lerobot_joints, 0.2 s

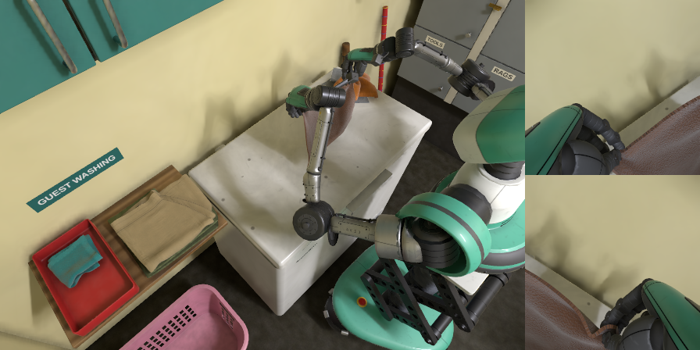R joints 84 37 -51 106 55 -91 53, 554 -91 1145, 12 14 -98, 99 7 13, 0, tips 14 41 123, 22 53 126, 4 55 125, -12 48 121, -28 50 109. L joints 68 27 -29 107 41 -102 39, 554 119 1145, 12 -15 -98, -99 7 -13, 0, tips 17 -49 121, 24 -57 126, 3 -49 125, -13 -47 122, -28 -49 110. Torso joints 259. Base. Camera 50 695 1906, 44 -35 -83, -66 -75 -4
{"right_j1.pos": 84.3, "right_j2.pos": 37.2, "right_j3.pos": -51.2, "right_j4.pos": 106.1, "right_j5.pos": 54.8, "right_j6.pos": -91.2, "right_j7.pos": 52.7, "right_grip.pos": 0, "right_thumb_x.pos": 13.9, "right_thumb_y.pos": 41.3, "right_thumb_z.pos": 123.2, "right_index_x.pos": 21.9, "right_index_y.pos": 53.0, "right_index_z.pos": 125.9, "right_middle_x.pos": 4.3, "right_middle_y.pos": 55.2, "right_middle_z.pos": 124.8, "right_ring_x.pos": -12.4, "right_ring_y.pos": 48.4, "right_ring_z.pos": 121.3, "right_little_x.pos": -27.9, "right_little_y.pos": 50.4, "right_little_z.pos": 109.3, "left_j1.pos": 68.2, "left_j2.pos": 26.7, "left_j3.pos": -28.6, "left_j4.pos": 107.4, "left_j5.pos": 41.1, "left_j6.pos": -102.4, "left_j7.pos": 38.7, "left_grip.pos": 0, "left_thumb_x.pos": 16.5, "left_thumb_y.pos": -49.3, "left_thumb_z.pos": 120.6, "left_index_x.pos": 24.1, "left_index_y.pos": -56.9, "left_index_z.pos": 125.6, "left_middle_x.pos": 3.3, "left_middle_y.pos": -48.6, "left_middle_z.pos": 125.5, "left_ring_x.pos": -12.7, "left_ring_y.pos": -46.8, "left_ring_z.pos": 121.6, "left_little_x.pos": -27.6, "left_little_y.pos": -48.8, "left_little_z.pos": 109.5, "t1.pos": 258.5, "forward.pos": 0.0, "left.pos": 0.0, "turn_left.pos": 0.0}

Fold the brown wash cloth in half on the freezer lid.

{"right_j1.pos": 84.3, "right_j2.pos": 37.2, "right_j3.pos": -51.2, "right_j4.pos": 106.1, "right_j5.pos": 54.8, "right_j6.pos": -91.2, "right_j7.pos": 52.7, "right_grip.pos": 0, "right_thumb_x.pos": 17.1, "right_thumb_y.pos": 59.2, "right_thumb_z.pos": 115.8, "right_index_x.pos": 19.8, "right_index_y.pos": 40.4, "right_index_z.pos": 120.2, "right_middle_x.pos": 4.4, "right_middle_y.pos": 49.5, "right_middle_z.pos": 122.3, "right_ring_x.pos": -12.4, "right_ring_y.pos": 48.3, "right_ring_z.pos": 121.3, "right_little_x.pos": -27.9, "right_little_y.pos": 50.4, "right_little_z.pos": 109.3, "left_j1.pos": 68.2, "left_j2.pos": 26.7, "left_j3.pos": -28.6, "left_j4.pos": 107.4, "left_j5.pos": 41.1, "left_j6.pos": -102.4, "left_j7.pos": 38.7, "left_grip.pos": 0, "left_thumb_x.pos": 21.0, "left_thumb_y.pos": -78.9, "left_thumb_z.pos": 100.3, "left_index_x.pos": 19.1, "left_index_y.pos": -34.6, "left_index_z.pos": 114.3, "left_middle_x.pos": 5.5, "left_middle_y.pos": -34.9, "left_middle_z.pos": 117.7, "left_ring_x.pos": -12.7, "left_ring_y.pos": -46.7, "left_ring_z.pos": 121.6, "left_little_x.pos": -27.5, "left_little_y.pos": -49.4, "left_little_z.pos": 109.5, "t1.pos": 258.5, "forward.pos": -0.1, "left.pos": -0.1, "turn_left.pos": 0.0}
